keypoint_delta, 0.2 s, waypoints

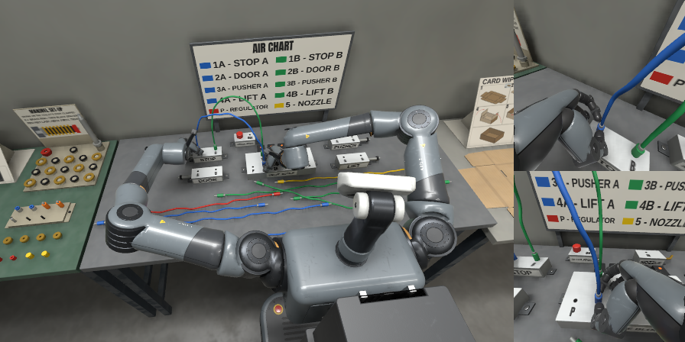R 6 808 698, -54 84 4, 17 7 98, 7, tips 16 29 108, 25 61 109, 6 46 63, -14 43 56. L -265 799 783, 49 75 45, 76 -12 -63, 6, tips 17 -31 107, 25 -62 107, 6 -45 63, -14 -43 57. Base. Camera 854, -2 77 64, 100 3 0

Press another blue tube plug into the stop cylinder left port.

R506495502499500494501500503t501498500i501506500m500498507r500499504 L497495499500504493493505499t500503500i500499501m500500506r500503505 B500500500
